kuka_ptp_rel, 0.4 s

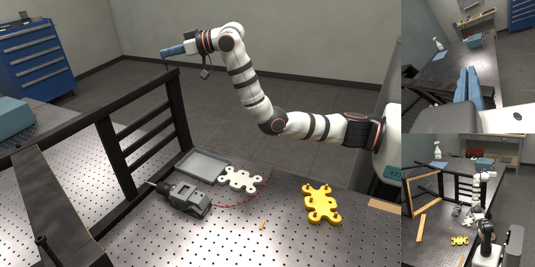R joints 107 51 61 -25 -80 0, 257 -703 384, 29 -93 -21, -96 -28 -7, 3. Torso joints 509. Camera 876 -181 627, -68 -47 -56, -51 86 -10

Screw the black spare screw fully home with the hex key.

PTP_REL {A1 17.29, A2 8.26, A3 -5.50, A4 35.05, A5 -8.35, A6 -22.08}
GRIP(0.0)
